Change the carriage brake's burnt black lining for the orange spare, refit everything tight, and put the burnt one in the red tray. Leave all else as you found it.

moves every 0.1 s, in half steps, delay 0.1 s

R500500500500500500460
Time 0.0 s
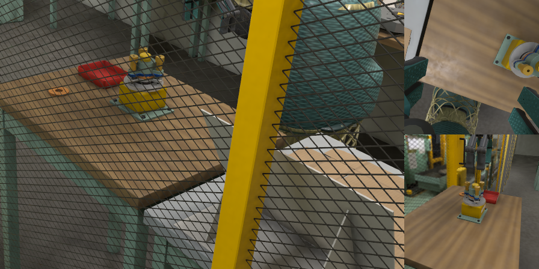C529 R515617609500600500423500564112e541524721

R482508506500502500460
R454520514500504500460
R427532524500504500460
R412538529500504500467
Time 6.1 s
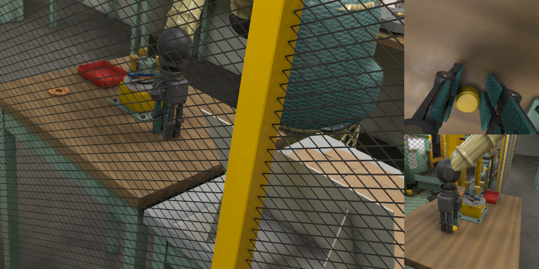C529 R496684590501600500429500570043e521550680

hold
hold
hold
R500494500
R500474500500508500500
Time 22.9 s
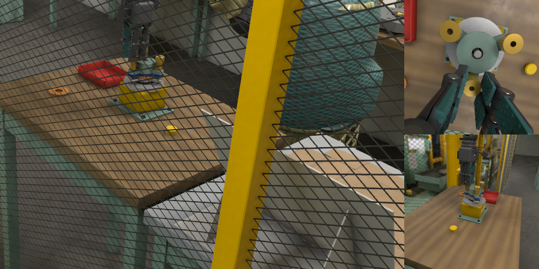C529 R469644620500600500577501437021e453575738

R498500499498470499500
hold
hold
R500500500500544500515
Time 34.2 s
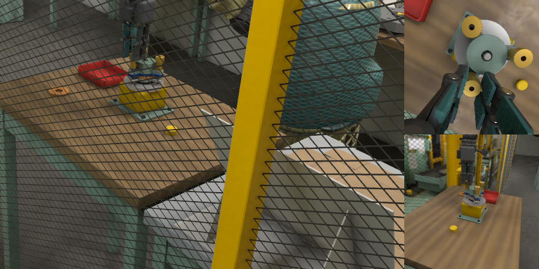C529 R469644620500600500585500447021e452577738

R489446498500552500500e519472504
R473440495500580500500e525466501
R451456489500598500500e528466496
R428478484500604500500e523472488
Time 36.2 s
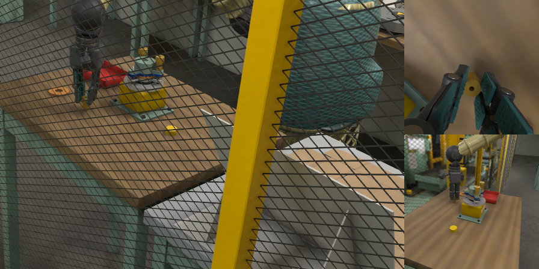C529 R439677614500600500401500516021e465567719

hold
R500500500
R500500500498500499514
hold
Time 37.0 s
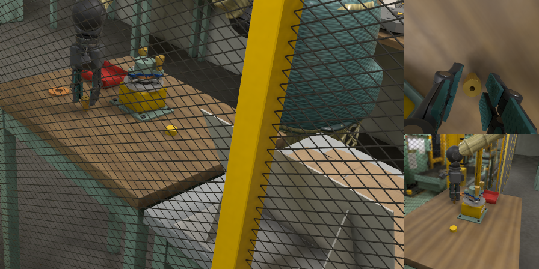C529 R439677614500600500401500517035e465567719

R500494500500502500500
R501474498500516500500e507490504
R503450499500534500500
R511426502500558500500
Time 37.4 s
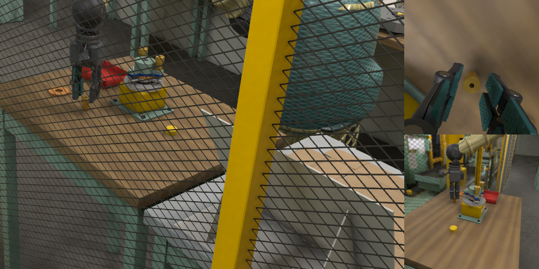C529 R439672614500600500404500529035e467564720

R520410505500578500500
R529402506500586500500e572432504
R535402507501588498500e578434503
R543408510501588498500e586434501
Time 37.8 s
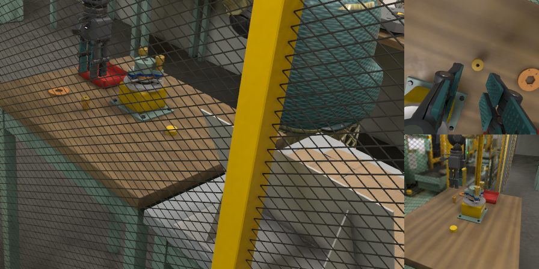C529 R444652615500600500439500579035e483550721

R554416512500588500500e595434502
R573436514500590500500e604434498
R589460519501590498500e613438496
R597482521501588498500e620446491
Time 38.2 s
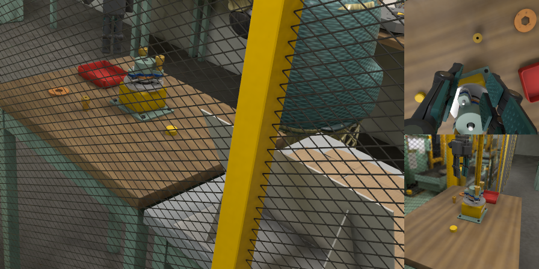C529 R459638619500600499501501600035e505535721

R599492522501588498500e627454488
R600498523501590498500e630460486
R597504521500588500500e631468481
R575520515501584498500e614484471
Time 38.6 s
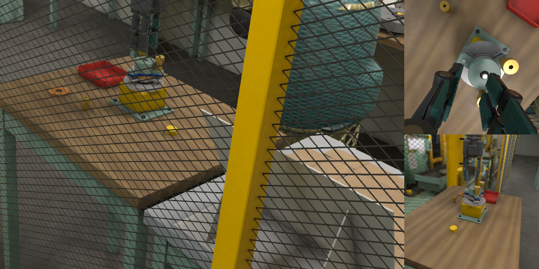C529 R480637623499600500563501578035e533526718

R548536510501576498500e589498461
R523540505501546498500
R508530502
R499514502
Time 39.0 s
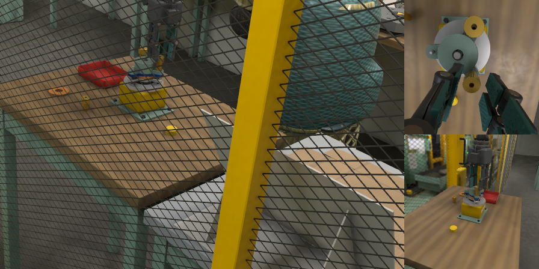C529 R487644625500600500586500551035e545527712

R498504499500500500500
R501500498
hold
R500500500500498500465
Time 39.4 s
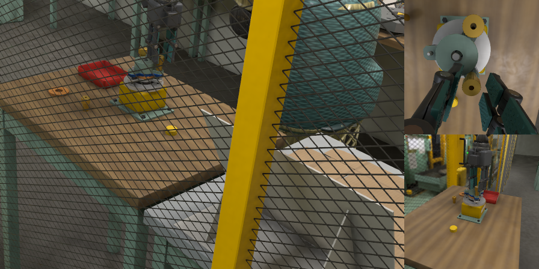C529 R487645625500600500586500550035e545527711

R500500500500496500500
R499500497500486500500
R501498498500444500500
R501498498500402500500e408500552
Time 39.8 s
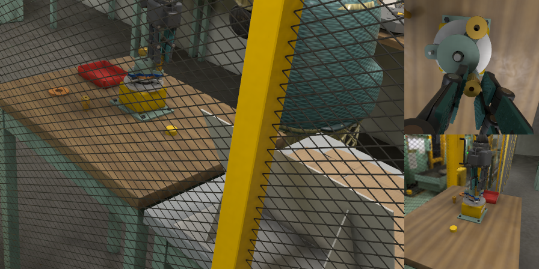C529 R486645625500600501576500565020e541527713

R501498498498384499500
R501498498499380497500
R501498498501378498500e381522554
R501498498501378498500
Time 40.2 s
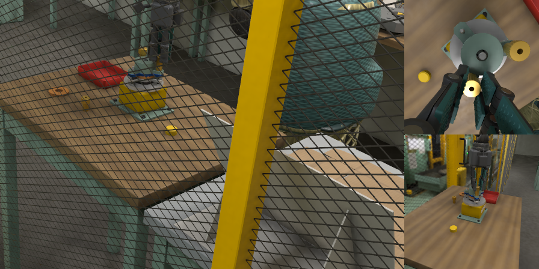C529 R486645625499600501498499600020e518529725

R501498498499378497500
R501498498499378497500e388544542
R501498498499378497500
R501498498499380497500e394554532
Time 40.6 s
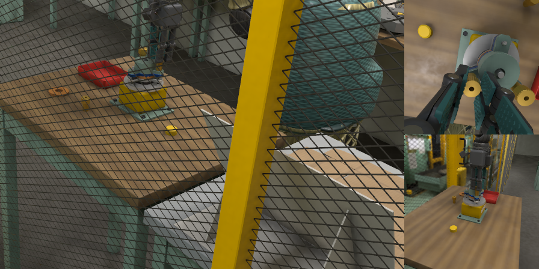C529 R486645625499600501420499561020e496537733

R501498498499380497500
R501498498498380499500e408562524
R501498498498380499500
R501498498499380497500
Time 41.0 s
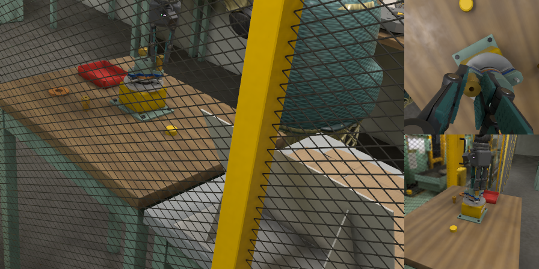C529 R486645625499600500403499476020e478549738

R501498498501382498500e428562510
R501498498500384500500
R501498498499386497500
R501498498501386498500e450556502
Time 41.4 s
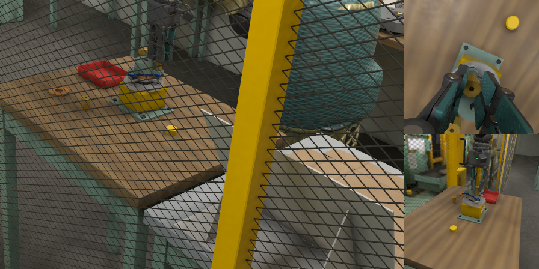C529 R486645625500600500456500410020e465561740

R501498498500388500500
R501498498500390500500
R501498498500390500500e462550498
R501498498500390500500
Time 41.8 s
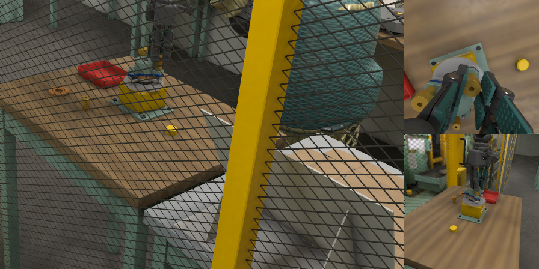C529 R486645625499600500536501407020e456571739

R501498498501390498500
R501498498501392498500e470544496
R501498498500404500500
R501498498498444499500
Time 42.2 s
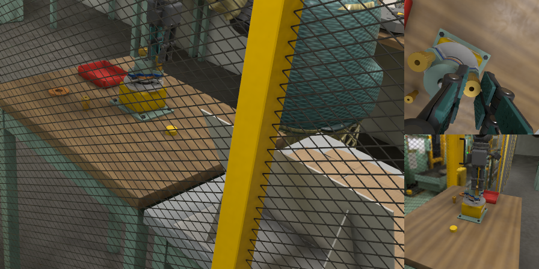C529 R486645625500600500591501459020e450580738

hold
hold
R501500498500546500515
R501498498500592500511e519470504
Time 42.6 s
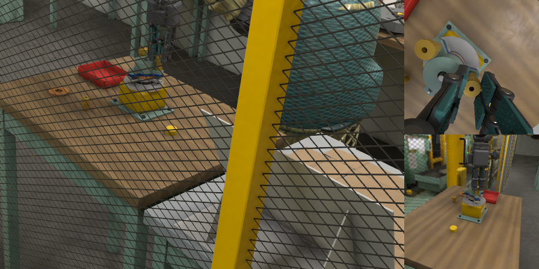C529 R486645625500600500589500455024e451579738

R501498498498608499500
R500500500498608499500
R502500501500610500500e530456504
R503498499500610500500
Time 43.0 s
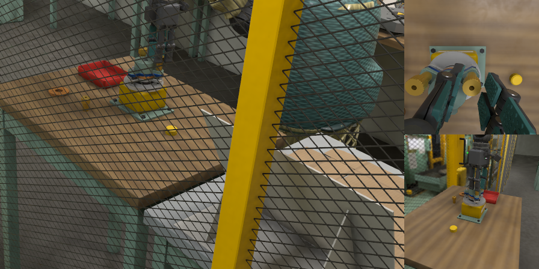C529 R486645625500600500529500404031e456571739

R501500498500610500500
R500498500500612500500e541452502
R502498501500612500500
R500498500500614500500e547450500
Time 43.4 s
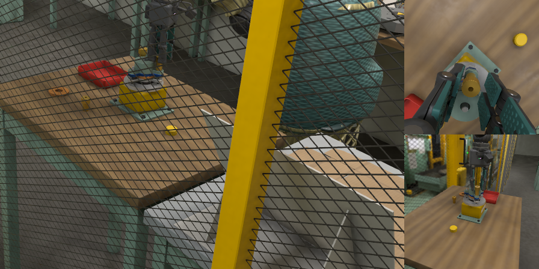C529 R486645624500600500449500414031e465560739

R503498499500616500500
R503498499500618500500e560444494
R500498500500618500500
R500500500500620500500e573444488
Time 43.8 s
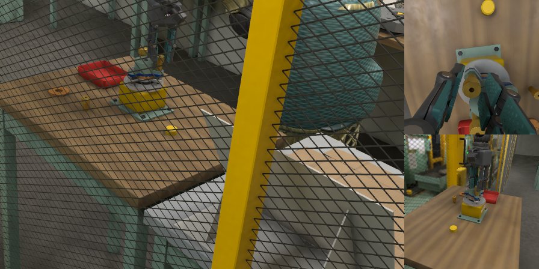C529 R486645625500600500401500484031e478549738

R501500498500620500500
R501498498499618502500e584446481
R500496500499618502500
R502498501500618500500
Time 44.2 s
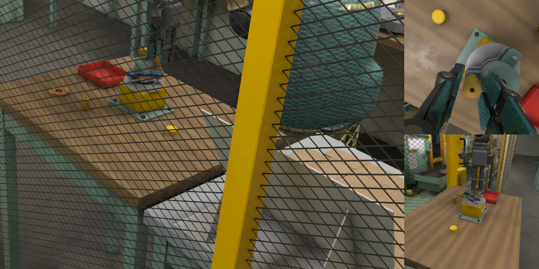C529 R486645624500600500426500567031e496537733

R503500499500620500500e599456464
R501500498500620500500
R500500500500620500500
R500498500500618500500e607476455
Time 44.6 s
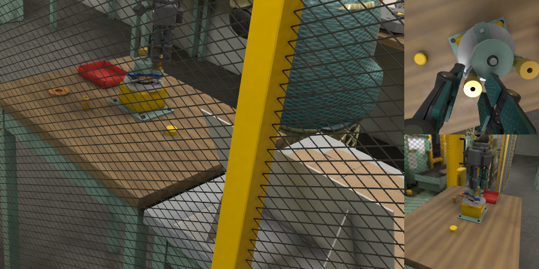C529 R486645624500600500507500600031e519529725

R502498501500620500500
R500500500500618500500e607492448
R501500498499590502469
R501500498499500502500
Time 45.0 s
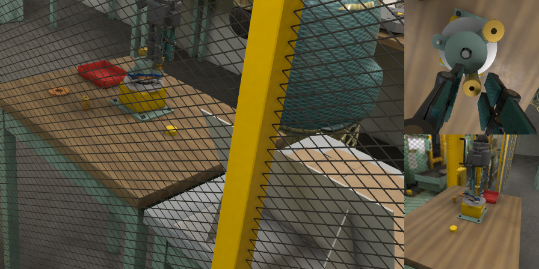C529 R487645624500600500577500563029e540527714

R499500502500418500500e421502541
R496500502501384498500
R497500501500378500500e384516556
R497500501500376500500
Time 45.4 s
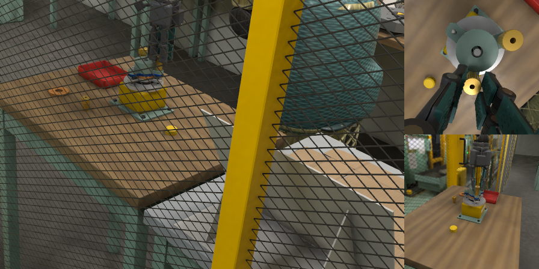C529 R487645625500600500516500599023e521528724

R497500498500378500500e385534547
R497500498500378500500
R498500496498378499500
R498500496498378499500e390552534
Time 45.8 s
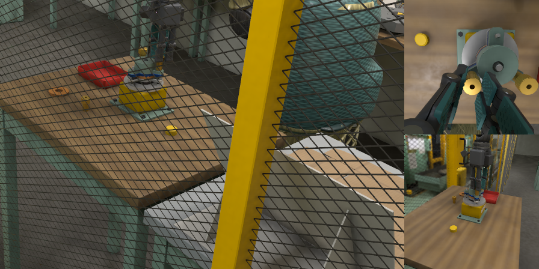C529 R487645625500600501433499574023e500535733

R499500495498378499500
R499500495498378499500
R499500495498378499500e410564520
R501500498498378499500
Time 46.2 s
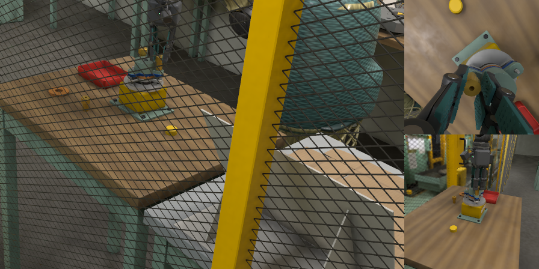C529 R486645625499600501400499494021e480547738

R501500498499378497500e424564513
R501500498498380499500
R501500498498384499500e438560507
R501500498500382500500
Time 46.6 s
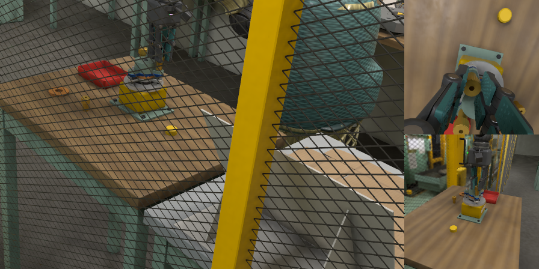C529 R486645625499600500440500420021e466559740

R501500498500382500500e448558501
R501500498501386498500
R501500498501390498500
R501500498500390500500e463552499
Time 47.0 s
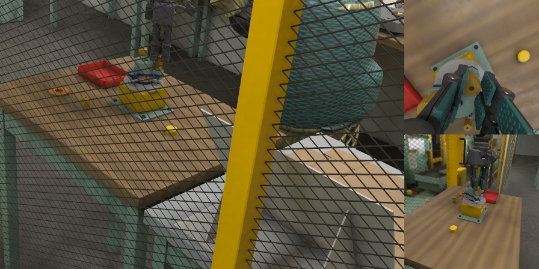C529 R486644625499600500521501402021e457569739

R501500498498390499500
R501500498499388497500
R501502498500390500500e470544496
R501502498500410500500
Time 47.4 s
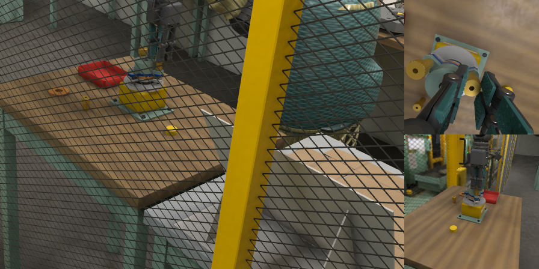C529 R486644625500600500585500448021e451579739

R500502500500452500500
hold
hold
R500502500498544499515
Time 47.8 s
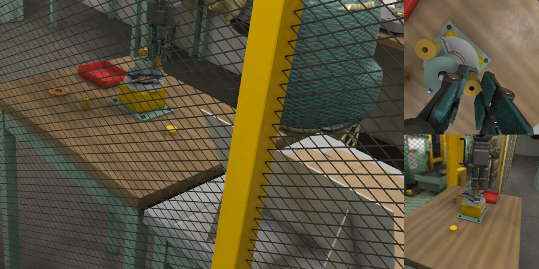C529 R486644625500600500594500466021e450581738

R500502500498590499510e517472506
R501500498500610500500
R501498498500608500500e527460502
R502496501500608500500
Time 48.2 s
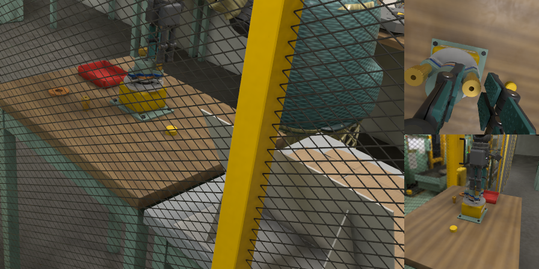C529 R486645624500600500548500412031e454574739

R502498501500610500500e530458504
R500498500500610500500
R501500498500612500500
R500498500500614500500e544450501
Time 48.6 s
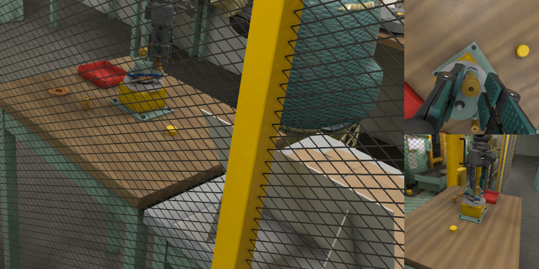C529 R486645624500600500468500405031e462563739

R502498501500614500500
R500500500500614500500e551448496
R501498498500616500500
R501498498500618500500e563444492
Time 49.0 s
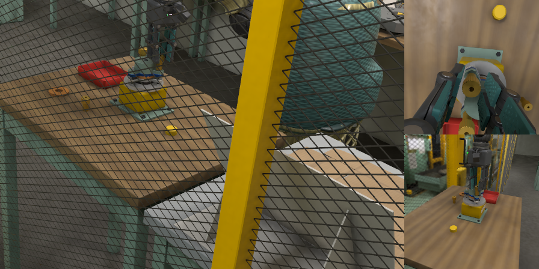C529 R486645624501600500407501463031e473552739

R500498500499620502500
R500498500499620502500e578444484
R503498499500620500500
R503500499500620500500
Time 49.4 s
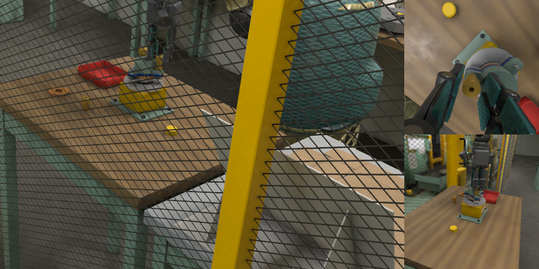C529 R486645624500600500413500550031e490540735

R500498500500618500500e592452472
R502498501500618500500
R500500500500620500500e600462462
R501500498500620500500
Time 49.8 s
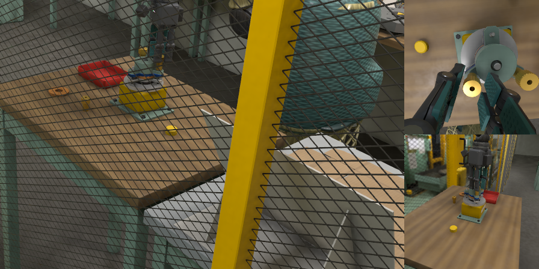C529 R486645625500600500484500599031e511531728

R501498498500620500500
R500498500500620500500e607482450
R500498500500618500500
R500500500500588500469
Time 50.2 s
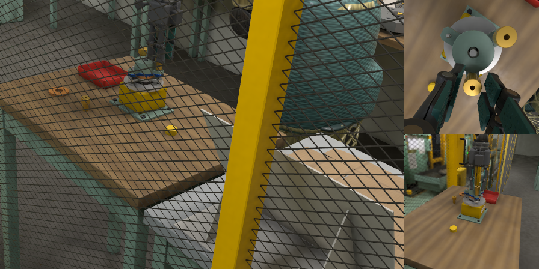C529 R486644625501600500568499574031e534527717

R501500498499500502500e499500502
R500500500499418502500e423504542
R496500502500384500500
R500500500500378500500e389518552
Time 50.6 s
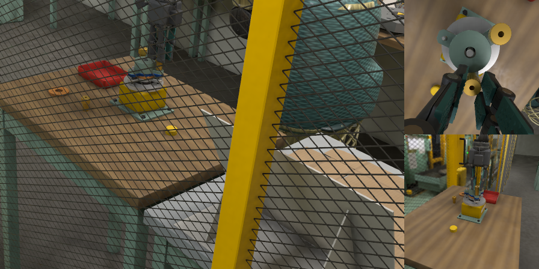C529 R486644625500600500538500593021e526527722

R501500498500378500500
R501500498500376500500e385536547
R501500498501378498500
R501500498499378497500
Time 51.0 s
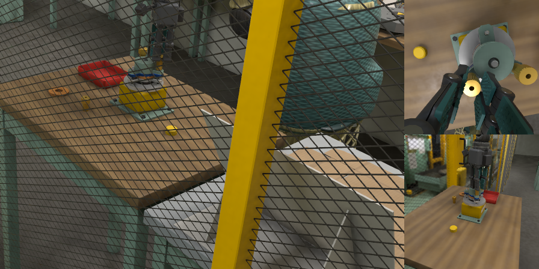C529 R486644625499600501451499587021e503534731

R501500498499378497500e393552533
R501500498499378497500
R501500498499378497500e403562525
R501500498498378499500
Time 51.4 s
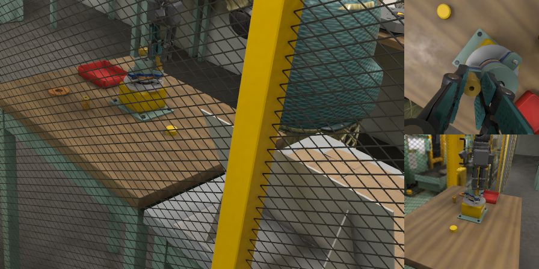C529 R486644625499600501401499516021e483545737

R501500498498378499500e418564516
R501500498501378498500
R501500498501382498500e434562509
R501500498499384497500
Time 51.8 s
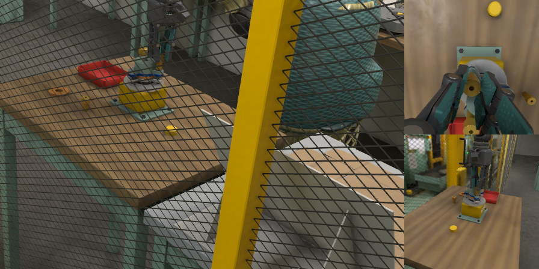C529 R486644625499600501425500434021e469557739

R501500498499384497500e446558505
R501500498498386499500
R501500498500388500500e455554501
R501500498500390500500
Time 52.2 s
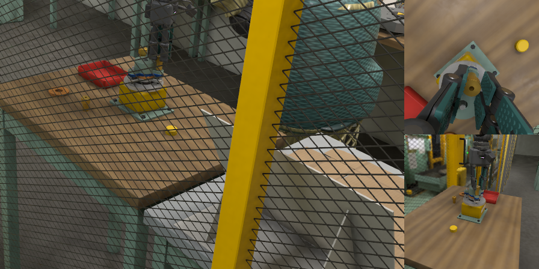C529 R486644625499600500500500400021e459568740

R501500498500390500500
R501500498500390500500e466548498
R501500498500390500500
R500500500501390498500
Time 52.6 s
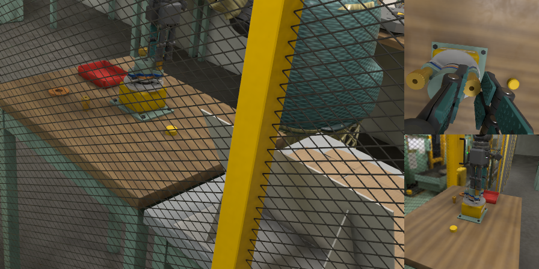C529 R486644625499600500573501432021e452578739

R500500500501412498500e478536494
R500500500498454499500
hold
hold
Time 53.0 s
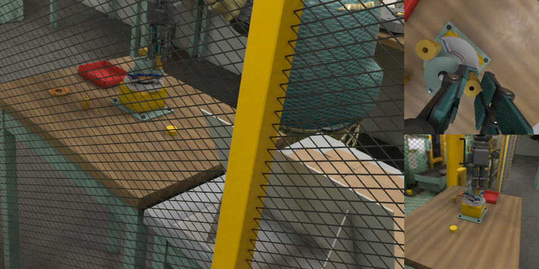C529 R486644625500600500594500467021e449582739

R501500498501546498515
R501500498501590498510
R501498498500608500500e525462506
R502498501500610500500
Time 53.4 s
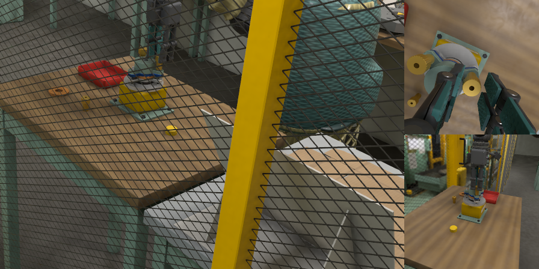C529 R486644624500600500565500424031e453576739

R500500500500610500500e527458505
R500498500500608500500
R503498499500608500500e534454502
R503498499500612500500
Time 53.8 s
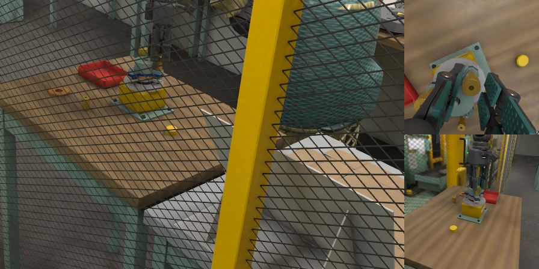C529 R486644624500600500488500401031e459567740

R500500500500614500500e542452500
R500498500500614500500
R502498501500614500500e550448498
R503498499500616500500
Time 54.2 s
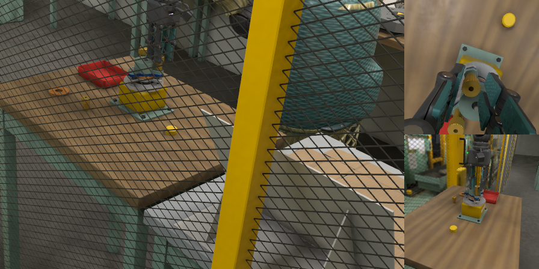C529 R486644625500600500418500443031e469556739

R503500499500620500500e563444492
R501498498500620500500
R500498500500618500500e577444486
R500498500500620500500
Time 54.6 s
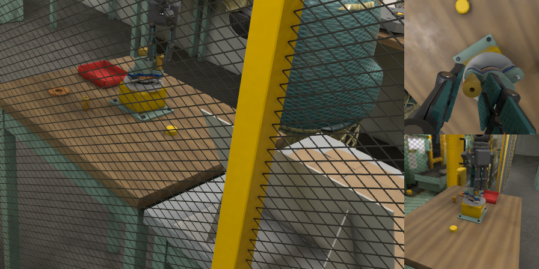C529 R486644624501600500404501528031e484544737

R502500501500620500500e587448476
R500498500500620500500
R501500498500620500500e597456468
R501498498500618500500
